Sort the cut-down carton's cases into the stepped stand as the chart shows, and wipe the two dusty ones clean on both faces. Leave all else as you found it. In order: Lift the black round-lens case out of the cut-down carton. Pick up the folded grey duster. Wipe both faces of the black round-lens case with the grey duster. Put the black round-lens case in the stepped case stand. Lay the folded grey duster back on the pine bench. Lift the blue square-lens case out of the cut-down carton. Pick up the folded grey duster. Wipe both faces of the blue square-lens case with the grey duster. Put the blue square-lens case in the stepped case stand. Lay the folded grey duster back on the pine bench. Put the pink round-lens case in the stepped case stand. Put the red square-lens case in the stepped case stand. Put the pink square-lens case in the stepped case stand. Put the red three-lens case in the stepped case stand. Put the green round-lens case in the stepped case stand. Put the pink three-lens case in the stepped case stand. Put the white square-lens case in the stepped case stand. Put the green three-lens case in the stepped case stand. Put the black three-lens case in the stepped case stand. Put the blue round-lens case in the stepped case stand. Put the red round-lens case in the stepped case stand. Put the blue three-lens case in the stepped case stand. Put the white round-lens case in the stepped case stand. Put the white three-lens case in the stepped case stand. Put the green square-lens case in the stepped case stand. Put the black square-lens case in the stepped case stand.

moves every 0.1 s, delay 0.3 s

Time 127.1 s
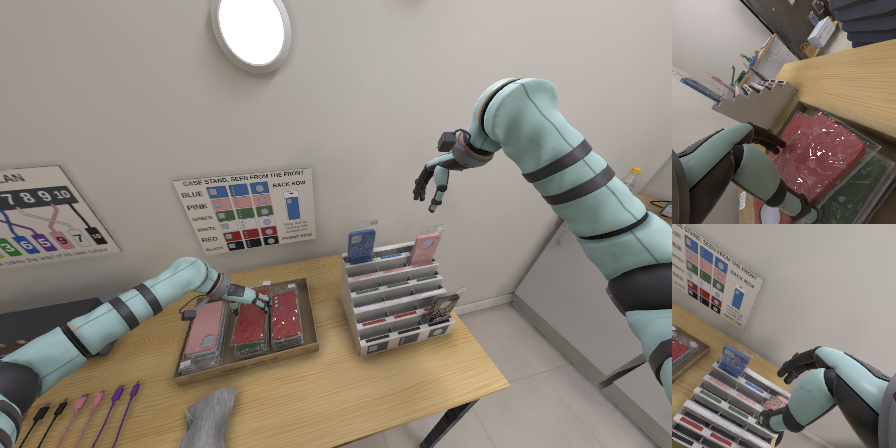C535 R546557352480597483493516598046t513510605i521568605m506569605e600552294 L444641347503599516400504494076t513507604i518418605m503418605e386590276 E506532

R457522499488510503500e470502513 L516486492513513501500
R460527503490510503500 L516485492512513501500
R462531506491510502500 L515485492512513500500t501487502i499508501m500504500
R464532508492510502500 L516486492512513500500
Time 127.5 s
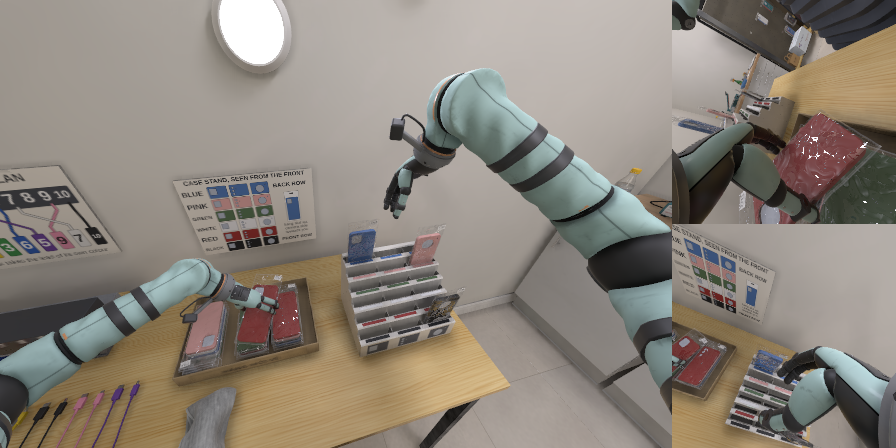C535 R526561347470590468506536593046t513510605i521568605m506569605e589549299 L451635344507594534401502514076t513507604i518418605m503418605e385590274 E506532

R465534509493510502500 L516486492513513500500
R465535510494509501500 L515486492513512500500
R465535511494509501500 L515486492512512500500
R466534510494509501500 L515486492512513500500
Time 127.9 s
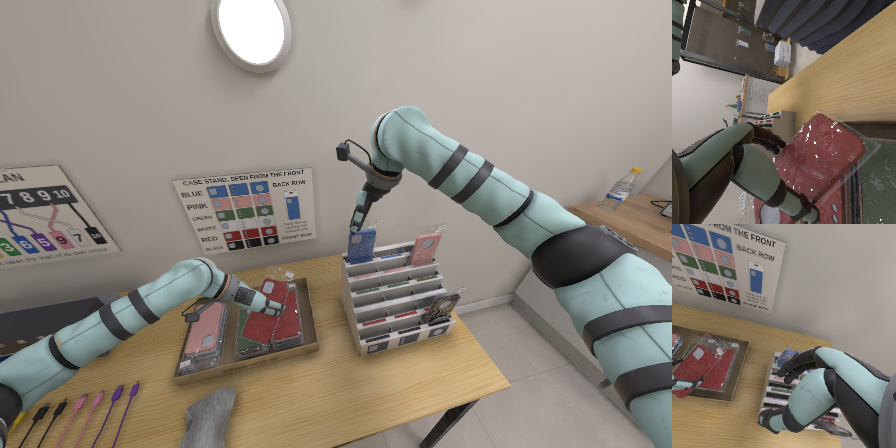C535 R509575350462583460518549585046t513510605i521568605m506569605e574553303 L458629342514586549406496533076t513506604i517418605m503418605e385591273 E506532

R469531510495508501500 L514487493512512500500
R473527509496507501500 L512488494510510500500
R481520505497506501500 L509491495507507500500
R490512502498504500500 L506494496504505500500
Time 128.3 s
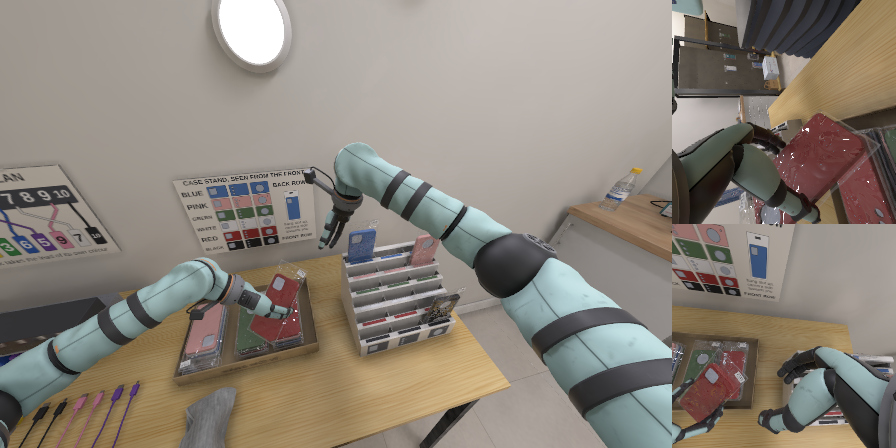C535 R493590355456579456529558576046t513510605i521568605m506569605e556558304 L464623339525575561414488549076t513506604i517418605m503418605e386592272 E506532

R497504501 L504497497502502500500
R500500499
hold
Lt499488502i500509501
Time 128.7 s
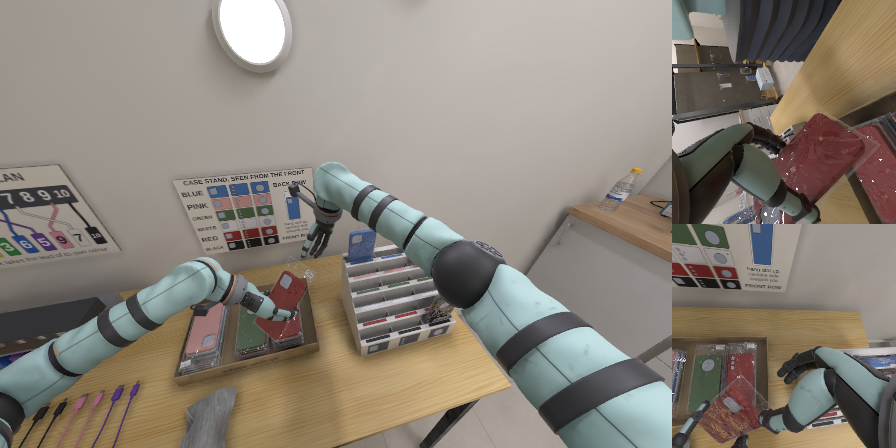C535 R486598357453576455534563570046t513510605i521568605m506569605e546558302 L468620338531569565419483556076t513506604i517418605m503418605e387593273 E506532

hold
hold
R502498498 L501498499
hold
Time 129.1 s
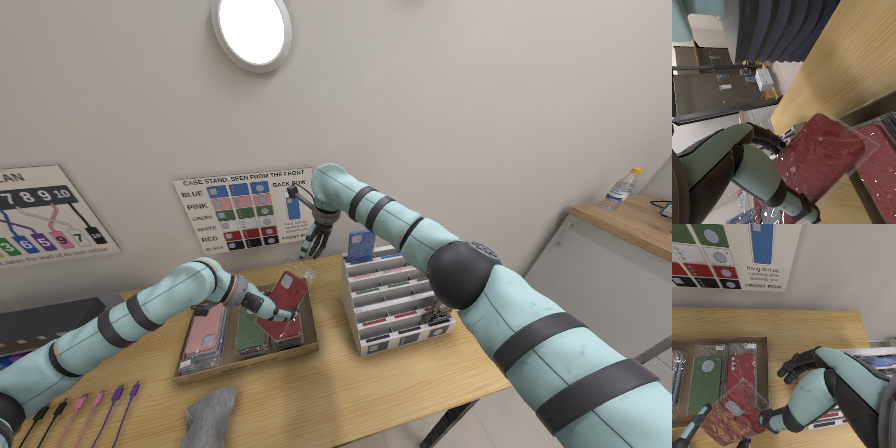C535 R485598357453576456534562571046t513510605i521568605m506569605e546558303 L468620338531569565419483556076t513507604i517418605m503418605e386593272 E506532

hold
hold
R500503496499500501500t500506500i499495500m500495500
R497507493
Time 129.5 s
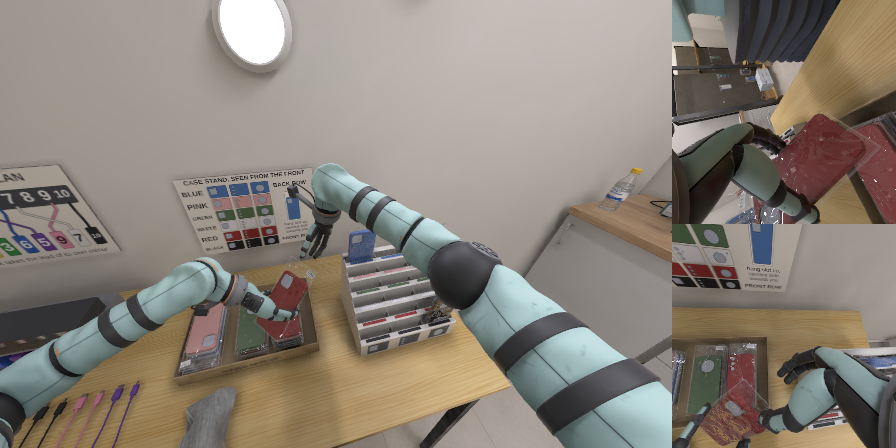C535 R485598357453576456534562571046t513510605i521568605m506569605e547559303 L468620338531569565419483556076t513507604i518419605m503418605e386593273 E506532

R493512489499500501500i500495500m500495500
R490517486t500504500i500495500m500495500
R488518484499499500500t500504500i500495500m500495500
R487517484t500504500i500495500m500495500
